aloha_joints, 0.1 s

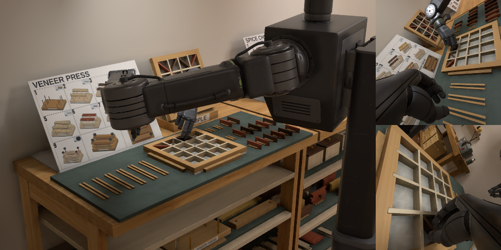R joints 56 39 -70 60 114 -74 -122, 546 -207 45, 24 21 -95, -53 85 5, 10, tips 12 28 105, 17 51 105, 4 50 104, -8 33 56, -18 33 51. L joints 77 48 -89 103 83 -47 -7, 520 108 164, 0 0 -100, -49 87 0, 13, tips 13 -27 105, 20 -52 106, 5 -52 105, -8 -34 56, -18 -33 50. Torso joints 831. Base. Camera -320 1216 705, 48 -80 -35, -86 -51 0
[1.338, 0.842, -1.547, 1.797, 1.456, -0.816, -0.123, 0.16, 0.013, -0.027, 0.105, 0.020, -0.052, 0.106, 0.005, -0.052, 0.105, -0.008, -0.034, 0.056, -0.018, -0.033, 0.050, 0.983, 0.683, -1.218, 1.042, 1.985, -1.285, -2.121, 0.12, 0.012, 0.028, 0.105, 0.017, 0.051, 0.105, 0.004, 0.050, 0.104, -0.008, 0.033, 0.056, -0.018, 0.033, 0.051, 0.831, 0.000, 0.000, 0.000]

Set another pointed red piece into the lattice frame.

[1.339, 0.842, -1.547, 1.799, 1.455, -0.816, -0.121, 0.16, 0.013, -0.027, 0.105, 0.020, -0.052, 0.106, 0.005, -0.052, 0.105, -0.008, -0.034, 0.055, -0.018, -0.033, 0.050, 1.011, 0.779, -1.259, 1.166, 2.035, -1.244, -2.037, 0.15, 0.013, 0.026, 0.104, 0.019, 0.051, 0.105, 0.005, 0.051, 0.105, -0.009, 0.033, 0.056, -0.018, 0.033, 0.051, 0.831, 0.000, 0.000, 0.000]
